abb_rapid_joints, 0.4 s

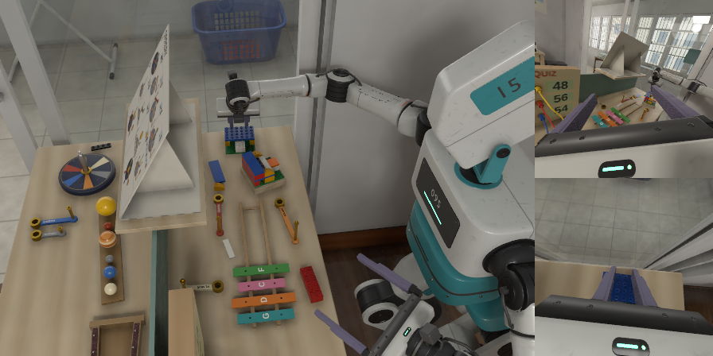R joints 82 57 -75 64 -128 101 97, 521 -606 52, -5 -51 -86, -100 9 0, 37. L joints 4 46 26 138 -79 58 4, 411 180 268, 58 -81 -7, -74 -56 38, 128. Torso joints 204. Base. Camera 650 701 1165, -12 -68 -72, -99 17 0
T_ROB_R: MoveAbsJ [82.2,56.6,-75.4,63.7,-127.8,100.6,97.3], vmax, fine, tool0;
T_ROB_R: g_MoveTo 36.7;
T_ROB_L: MoveAbsJ [3.8,45.8,26.2,137.5,-78.6,58.0,4.2], vmax, fine, tool0;
T_ROB_L: g_MoveTo 128.0;
Set_torso [203.7];
Set_base [0.0,0.0,0.0];

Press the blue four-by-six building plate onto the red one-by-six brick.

T_ROB_R: MoveAbsJ [83.2,56.4,-75.1,64.6,-127.3,102.3,97.4], vmax, fine, tool0;
T_ROB_R: g_MoveTo 36.9;
T_ROB_L: MoveAbsJ [4.1,46.0,26.2,137.5,-78.5,58.0,4.4], vmax, fine, tool0;
Set_base [-0.1,0.0,0.0];
